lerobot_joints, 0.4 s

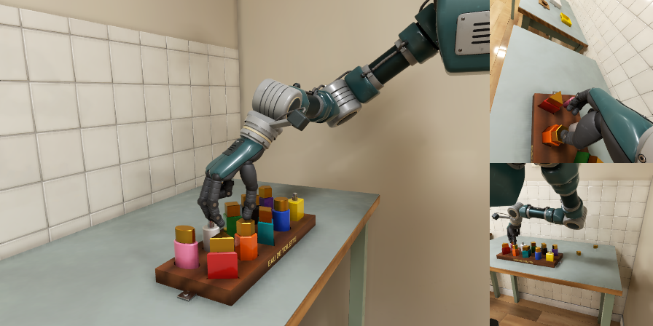R joints 53 4 -86 96 32 -66 39, 405 236 108, -1 -2 -100, 59 81 -2, 38, tips 14 20 125, 23 73 125, 6 73 125, -10 40 66, -21 39 59. Torso joints 845. Base. Camera 84 750 316, 49 -85 -18, -87 -49 -3
{"j1.pos": 53.3, "j2.pos": 4.3, "j3.pos": -85.7, "j4.pos": 95.9, "j5.pos": 31.8, "j6.pos": -65.6, "j7.pos": 38.6, "grip.pos": 40, "thumb_x.pos": 13.8, "thumb_y.pos": 19.9, "thumb_z.pos": 124.8, "index_x.pos": 23.4, "index_y.pos": 73.2, "index_z.pos": 125.1, "middle_x.pos": 6.2, "middle_y.pos": 72.6, "middle_z.pos": 125.0, "ring_x.pos": -9.9, "ring_y.pos": 40.0, "ring_z.pos": 66.0, "little_x.pos": -21.4, "little_y.pos": 39.1, "little_z.pos": 59.1, "t1.pos": 844.7, "forward.pos": 0.0, "left.pos": 0.0, "turn_left.pos": 0.0}

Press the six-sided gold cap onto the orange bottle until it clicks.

{"j1.pos": 55.6, "j2.pos": 11.6, "j3.pos": -83.3, "j4.pos": 100.7, "j5.pos": 34.4, "j6.pos": -65.5, "j7.pos": 38.8, "grip.pos": 37, "thumb_x.pos": 15.8, "thumb_y.pos": 21.6, "thumb_z.pos": 124.3, "index_x.pos": 23.3, "index_y.pos": 73.2, "index_z.pos": 125.1, "middle_x.pos": 6.1, "middle_y.pos": 72.7, "middle_z.pos": 124.9, "ring_x.pos": -9.9, "ring_y.pos": 40.1, "ring_z.pos": 66.2, "little_x.pos": -21.1, "little_y.pos": 39.1, "little_z.pos": 59.1, "t1.pos": 845.2, "forward.pos": 0.0, "left.pos": 0.2, "turn_left.pos": 0.0}
